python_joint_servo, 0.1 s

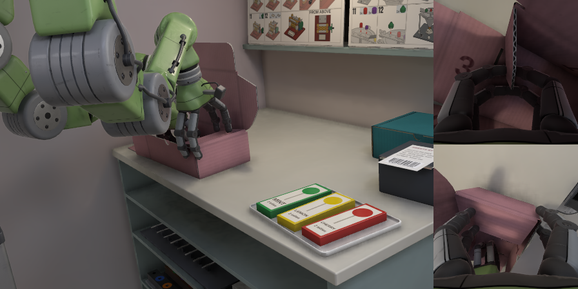R joints -48 -4 52 64 129 126 -19, 422 135 958, 21 6 -98, -92 -34 -22, 103, tips 18 -60 147, 18 60 147, -18 62 146, -18 -60 147. L joints 19 -34 52 84 152 98 -109, 448 312 885, 34 8 -94, 47 -88 9, 0, tips 19 9 131, 18 -5 132, -18 -3 127, -18 8 127. Torso joints 793. Base. Camera -109 -805 1273, 49 82 -29, 84 -53 -12
right.servo_j([-0.834, -0.078, 0.902, 1.123, 2.244, 2.199, -0.325])
right.gripper.move(0.103)
right.move_thumb(0.018, -0.060, 0.147)
right.move_index(0.018, 0.060, 0.147)
right.move_middle(-0.018, 0.062, 0.146)
right.move_ring(-0.018, -0.060, 0.147)
left.servo_j([0.324, -0.591, 0.899, 1.474, 2.653, 1.709, -1.908])
left.gripper.move(0.000)
left.move_thumb(0.019, 0.009, 0.131)
left.move_index(0.018, -0.005, 0.132)
left.move_middle(-0.018, -0.003, 0.127)
left.move_ring(-0.018, 0.008, 0.127)
torso.move(0.793)
base.move(0.000, 0.000, 0.000)

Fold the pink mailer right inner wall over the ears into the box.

right.servo_j([-0.811, 0.012, 0.856, 1.016, 2.275, 2.226, -0.349])
right.gripper.move(0.104)
right.move_thumb(0.018, -0.060, 0.146)
right.move_index(0.018, 0.060, 0.146)
right.move_middle(-0.018, 0.057, 0.147)
left.servo_j([0.331, -0.600, 0.861, 1.478, 2.695, 1.640, -1.898])
left.move_thumb(0.018, -0.003, 0.121)
left.move_index(0.018, 0.015, 0.116)
left.move_middle(-0.018, 0.014, 0.117)
left.move_ring(-0.018, -0.011, 0.116)
torso.move(0.792)
